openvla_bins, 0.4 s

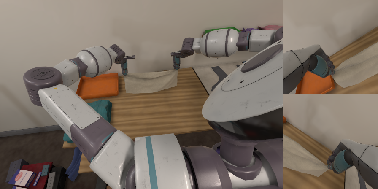R 267 -210 1121, 8 70 71, -11 -70 71, 0, tips 20 49 153, 31 63 155, 5 56 152. L -126 -169 1107, 7 71 70, 10 70 -71, 0, tips 22 -48 155, 31 -65 156, 7 -59 153. Base. Camera 1660, -6 -71 -71

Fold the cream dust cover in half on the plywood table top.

128 127 128 128 127 127 0 128 128 128 128 128 128 128 128 128 128 127 128 128 128 128 0 128 128 128 128 128 128 128 128 128 128 128 128
